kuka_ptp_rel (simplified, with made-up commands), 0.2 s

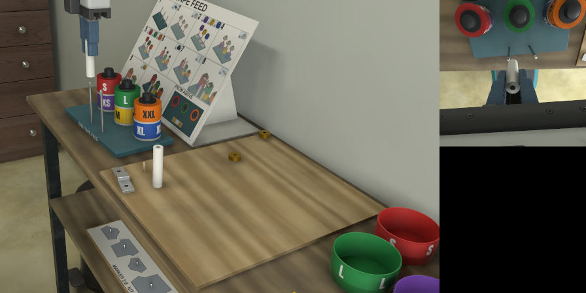R joints -4 10 138 0 32 0, 392 21 1009, -1 -1 -100, 8 -100 0, 18. Torso joints 571. Camera 41 -984 1319, 51 73 -45, 84 -54 7

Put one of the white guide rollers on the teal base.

PTP_REL {A1 -1.05, A2 0.17, A3 0.08, A4 0.03, A5 -0.24, A6 1.02}
GRIP(12.3)
